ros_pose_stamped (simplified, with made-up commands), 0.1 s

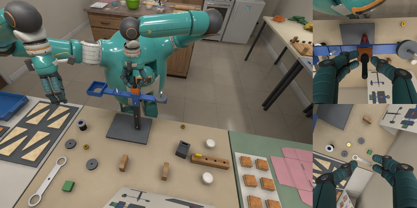R 335 -351 428, 21 0 -98, 98 0 21, 30, tips 0 -24 145, 12 23 146, -12 23 147. L 271 -82 362, 0 0 -100, 59 81 0, 23, tips 0 20 145, 12 -20 146, -12 -19 146. Base. Camera 796 -199 805, -63 27 -73, 35 93 4
right_pose: {position: {x: 0.3349, y: -0.3514, z: 0.4284}, orientation: {x: 0.702, y: 0.704, z: 0.075, w: 0.076}}
right_gripper: {position: 0.0299}
right_thumb: {thumb_x: 0.0000, thumb_y: -0.0238, thumb_z: 0.1452}
right_index: {index_x: 0.0115, index_y: 0.0231, index_z: 0.1464}
right_middle: {middle_x: -0.0115, middle_y: 0.0232, middle_z: 0.1468}
left_pose: {position: {x: 0.2707, y: -0.0824, z: 0.3624}, orientation: {x: 0.308, y: 0.951, z: 0.000, w: 0.002}}
left_gripper: {position: 0.0228}
left_thumb: {thumb_x: 0.0000, thumb_y: 0.0204, thumb_z: 0.1453}
left_index: {index_x: 0.0115, index_y: -0.0197, index_z: 0.1464}
left_middle: {middle_x: -0.0115, middle_y: -0.0193, middle_z: 0.1464}
base: {forward: 0.0000, left: 0.0000, turn_left: 0.000}

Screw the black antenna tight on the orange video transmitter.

right_pose: {position: {x: 0.3351, y: -0.3514, z: 0.4284}, orientation: {x: 0.702, y: 0.704, z: 0.075, w: 0.076}}
right_gripper: {position: 0.0301}
right_thumb: {thumb_x: 0.0000, thumb_y: -0.0235, thumb_z: 0.1451}
right_index: {index_x: 0.0115, index_y: 0.0232, index_z: 0.1464}
right_middle: {middle_x: -0.0115, middle_y: 0.0225, middle_z: 0.1467}
left_pose: {position: {x: 0.2700, y: -0.0817, z: 0.3622}, orientation: {x: 0.064, y: 0.998, z: 0.001, w: 0.001}}
left_gripper: {position: 0.0230}
left_thumb: {thumb_x: 0.0000, thumb_y: 0.0206, thumb_z: 0.1454}
left_index: {index_x: 0.0115, index_y: -0.0203, index_z: 0.1465}
left_middle: {middle_x: -0.0115, middle_y: -0.0194, middle_z: 0.1464}
base: {forward: 0.0000, left: 0.0001, turn_left: 0.000}
